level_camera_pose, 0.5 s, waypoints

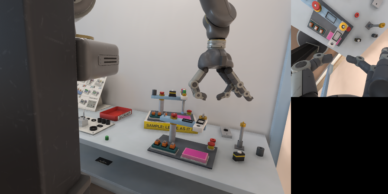R 245 137 640, 2 100 -1, 100 -2 8, 37, tips 0 -31 158, 30 123 158, 0 29 160, -30 123 159. Base. Camera 385, 1 21 98, 100 -4 0
R561534410502600499600498508037t500500500i500500500m500500500r500500500 B500500500

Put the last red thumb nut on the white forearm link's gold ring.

R568543422502600501569498572038t500499500i500501499r500503497
